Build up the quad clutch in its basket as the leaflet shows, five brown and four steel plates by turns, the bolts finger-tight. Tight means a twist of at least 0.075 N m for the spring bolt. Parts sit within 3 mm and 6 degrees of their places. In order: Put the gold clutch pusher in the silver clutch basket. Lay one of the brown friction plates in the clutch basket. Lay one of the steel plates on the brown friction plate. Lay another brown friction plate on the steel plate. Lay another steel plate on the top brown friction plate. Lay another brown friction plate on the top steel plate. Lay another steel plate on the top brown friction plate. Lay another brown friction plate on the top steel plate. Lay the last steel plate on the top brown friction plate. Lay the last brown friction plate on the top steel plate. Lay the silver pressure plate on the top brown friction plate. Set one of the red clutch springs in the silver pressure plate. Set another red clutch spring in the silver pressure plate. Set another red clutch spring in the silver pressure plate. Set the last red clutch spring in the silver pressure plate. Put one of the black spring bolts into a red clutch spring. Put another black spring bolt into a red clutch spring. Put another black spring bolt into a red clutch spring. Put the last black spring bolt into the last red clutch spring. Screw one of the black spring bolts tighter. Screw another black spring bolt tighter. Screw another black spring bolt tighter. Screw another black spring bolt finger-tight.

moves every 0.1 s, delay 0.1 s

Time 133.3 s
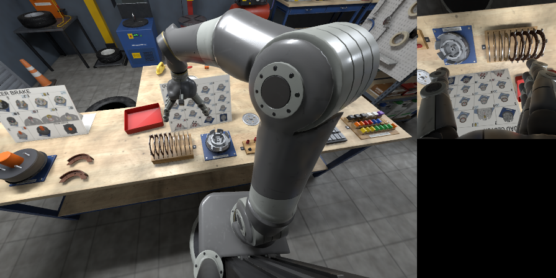C555 R475616369500600500400500496152t500408676i530590678m500590678r470590678e529524290

hold
Ri500503499r500503499
Ri500513494r500513494
Ri500520490r500520490
Ri500527483r500527483
Ri500521485r500521485
Ri500513489r500513489
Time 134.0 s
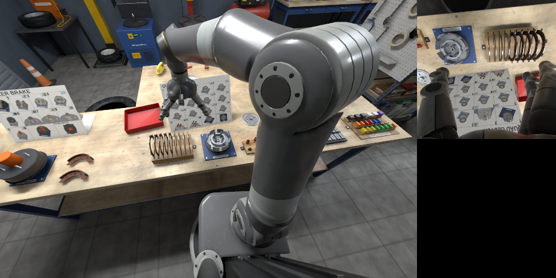C555 R475616369500600500400500496152t500407676i530615665m500590678r470615665e529524290

Ri500507494r500507494
hold
Rt500501500m500499500
R507500500500502500500t500509500m500491500
R519500500500506500500t500512500m500488500
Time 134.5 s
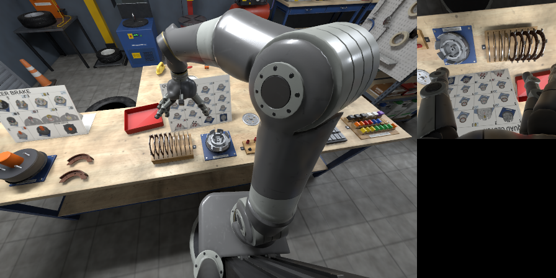C555 R476616369500600500400500497152t500410676i530625657m500587679r470625657e529524289

R533500500500511500500t500511499m500489499
R544500501500515500500t500509499m500490499
R550501501500517500500t500507500m500489500
R553504501500517500500t500507500m500488500
R552508501500517500500t500507500m500488500
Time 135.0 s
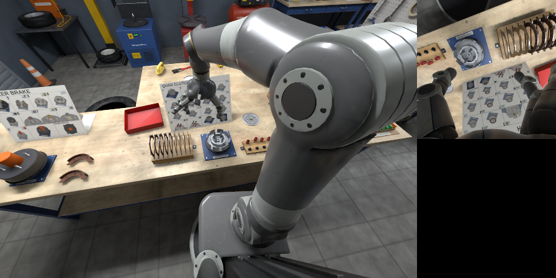C555 R499617370499600500403499524119t500425676i530625657m500568678r470625657e534522280

R552511502500517499500t500507500m500488500
R551514501499517499500t500508500m500488500
R549518501499516500500t500508499m500488500
R549520501500516500500t500509500m500488497
R549521501500516499500t500509500m500488491
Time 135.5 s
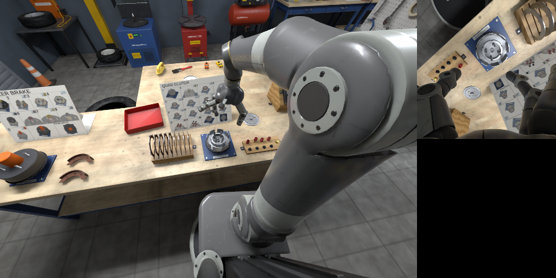C555 R527625370499600500416499554089t500436676i530625657m500549677r470625657e537521278

R548521501500516499500t500510500m500487485
R548521501500516499500t500510500m500488486
R548520501501516499500t500510500m500489491
R548521500501516499500t500510495m500490496
R548521501500516500500t500512489m500494499
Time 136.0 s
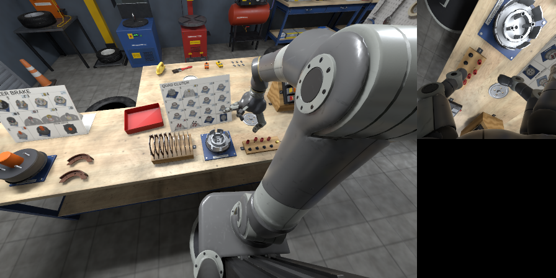C555 R551636371500600500434500575059t500448676i530625657m500531661r470625657e540522283

R548521501500516500500t500512485m500496500
R549521501500516499500t500513486
R548521501501516499500t500510491
R548521501501515499500t500507496
R548521501500515499500t500505500
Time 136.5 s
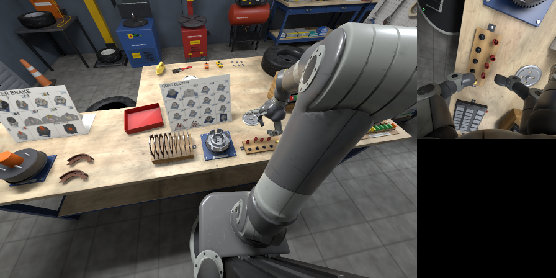C555 R578648371500600500460500592034t500468657i530625657m500525660r470625657e547525293

R545522501500515500500t500493504m500499499
R541524501501514500500t500503501m500499500
R529524500501510499500m500500501
R514522500m500500501
R504514500501501499500
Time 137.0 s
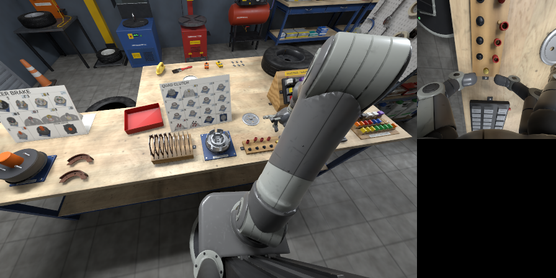C555 R599661372499600499483500599031t500471659i530625657m500525660r470625657e555531305

R500506500m500500499
hold
hold
hold
hold
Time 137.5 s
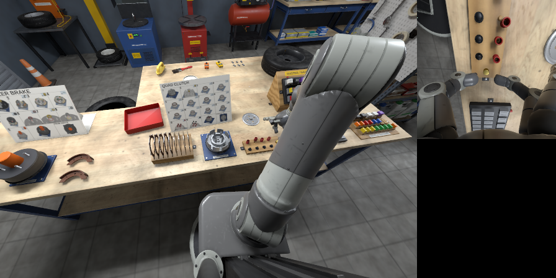C555 R599663372500600500484500599029t500472658i530625657m500525660r470625657e557532307

R504508501
R507518502
R510524503499500500500
R510525503
R509524502
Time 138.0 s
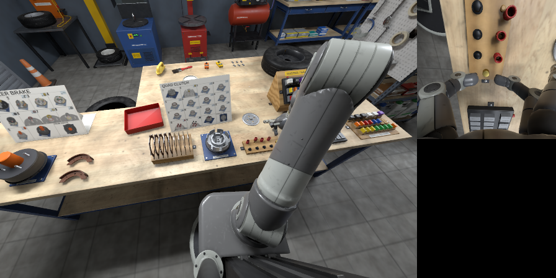C555 R603671373500600499484501599029t500472658i530625657m500525660r470625657e559536312

R507521501
R504517501
R501513500
R500507499
hold
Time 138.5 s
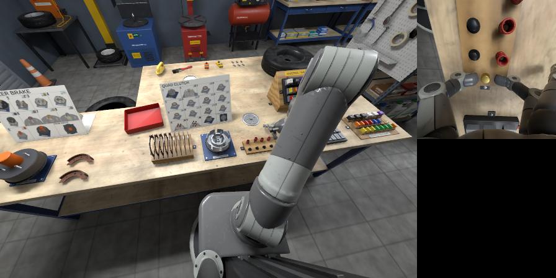C555 R605681373500600499484501599029t500473658i530625657m500525659r470625657e564541318

hold
Rt500503500m500497501
Rt500504500m500496501
Rt500504500m500496500
Rt500504500m500495500
Rm500495500
